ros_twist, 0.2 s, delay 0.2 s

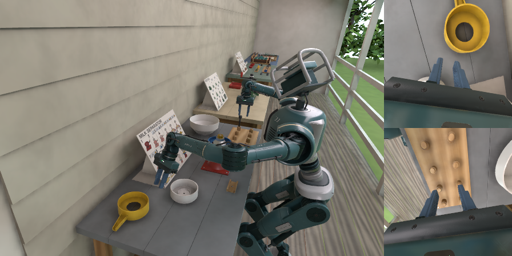R 329 -400 921, -1 0 -100, 100 0 -1, 44. L 563 424 833, 19 36 -91, 90 -44 1, 24. Base. Camera 154 1232 1497, 29 -87 -40, -94 -33 4

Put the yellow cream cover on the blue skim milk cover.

right_twist: {linear: {x: 0.000, y: 0.000, z: 0.000}, angular: {x: 0.00, y: 0.00, z: 0.00}}
right_gripper: {position: 0.044}
left_twist: {linear: {x: 0.055, y: 0.215, z: -0.045}, angular: {x: 0.22, y: -0.07, z: -0.12}}
left_gripper: {position: 0.024}
cmd_vel: {linear: {x: 0.000, y: 0.000}, angular: {z: 0.00}}
